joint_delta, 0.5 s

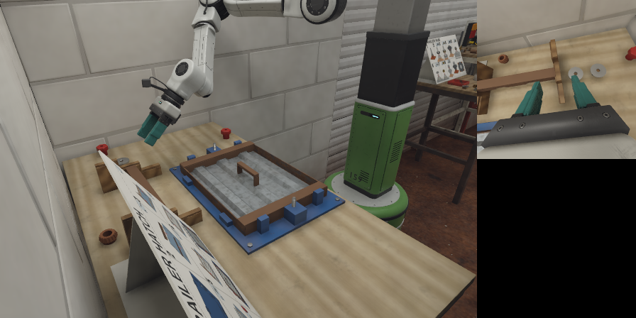R joints 65 96 -135 114 6 -38 -74, 882 -145 136, 71 0 -71, 0 -100 0, 58. Torso joints 520. Base. Camera 1095 696 493, -47 -74 -48, -83 55 -4

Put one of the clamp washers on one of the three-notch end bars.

R460408497266496639462500 B500500500
